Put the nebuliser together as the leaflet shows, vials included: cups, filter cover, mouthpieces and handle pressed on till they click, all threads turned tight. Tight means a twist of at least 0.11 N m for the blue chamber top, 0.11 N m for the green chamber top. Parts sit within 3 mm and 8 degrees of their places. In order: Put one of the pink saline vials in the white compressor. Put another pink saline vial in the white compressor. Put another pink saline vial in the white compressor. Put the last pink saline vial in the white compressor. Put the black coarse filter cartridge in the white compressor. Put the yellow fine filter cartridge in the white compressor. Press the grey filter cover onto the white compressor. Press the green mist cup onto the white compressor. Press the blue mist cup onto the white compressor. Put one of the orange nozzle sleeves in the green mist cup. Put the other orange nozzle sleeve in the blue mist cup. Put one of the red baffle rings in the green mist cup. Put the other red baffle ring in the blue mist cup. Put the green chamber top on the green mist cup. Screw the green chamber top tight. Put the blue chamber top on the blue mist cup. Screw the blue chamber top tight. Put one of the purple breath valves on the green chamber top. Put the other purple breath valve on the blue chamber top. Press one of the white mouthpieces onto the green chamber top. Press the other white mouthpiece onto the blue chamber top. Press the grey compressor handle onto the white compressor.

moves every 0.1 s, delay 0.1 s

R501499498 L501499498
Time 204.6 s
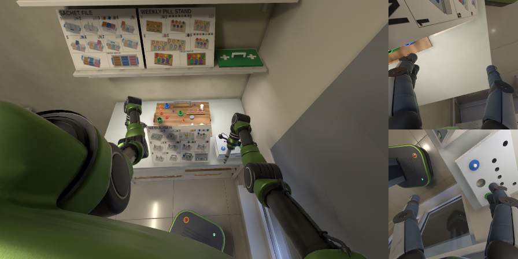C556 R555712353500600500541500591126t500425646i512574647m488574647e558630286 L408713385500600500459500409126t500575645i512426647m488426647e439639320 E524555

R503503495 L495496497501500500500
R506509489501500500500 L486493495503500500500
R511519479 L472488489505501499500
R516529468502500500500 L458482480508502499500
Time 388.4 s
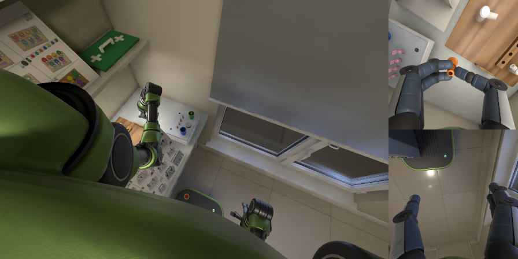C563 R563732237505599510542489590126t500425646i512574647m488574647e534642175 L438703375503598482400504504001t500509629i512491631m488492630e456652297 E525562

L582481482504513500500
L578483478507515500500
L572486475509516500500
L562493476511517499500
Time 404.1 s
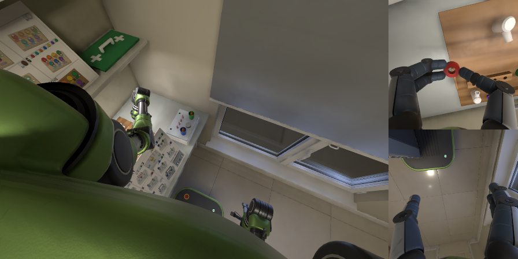C563 R563732237505599510542489590126t500425646i512574647m488574647e535642175 L422721380501600491426495433020t500518629i512481631m488480631e450645314 E525562

L581474526496531499500
L581472523495531499500
L582470520495530498500
L583471516496530498500
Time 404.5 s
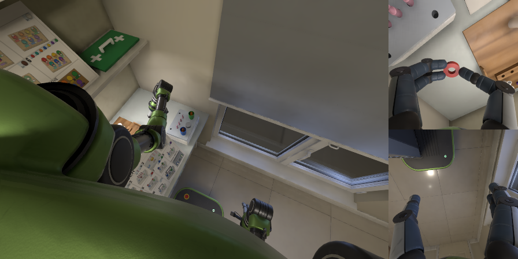C563 R563732237505599510542489590126t500425646i512574647m488574647e535642175 L448713388497599488408492462020t500518629i512481631m488480631e461642317 E525562

L583471513498530497500
L581475509502530497500
L578479506505529496500
L570487504508526495500
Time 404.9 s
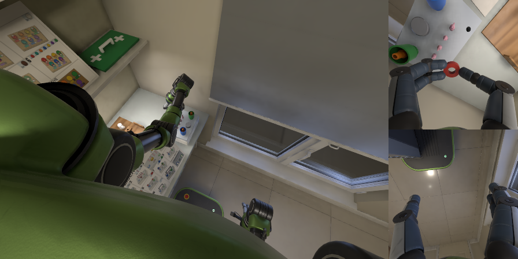C563 R562732237505599510542489590126t500425646i512574647m488574647e534642174 L475704392494599488400494495020t500518629i512481631m488480631e472641317 E525562

L560496502509523494500
L543507500508517495500
L528516499507511496500
L515520499
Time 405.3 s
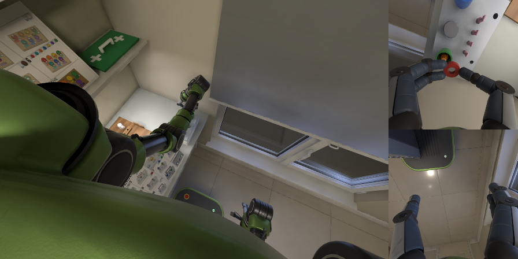C563 R562732237504599510542489590126t500425646i512574647m488574647e534642175 L493703394498600497402498519020t500518629i512481631m488480631e476643313 E525562

L507519499
L502513499501501499500
hold
L499502499
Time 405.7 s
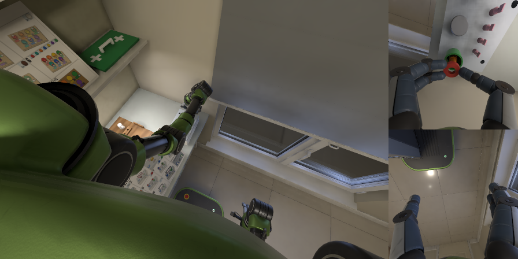C563 R563732237504599510542489590126t500425646i512574647m488574647e534642175 L496709394499600500403499522020t500518629i512481631m488480631e477643312 E525562

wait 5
L499499499
hold
hold
L499500499
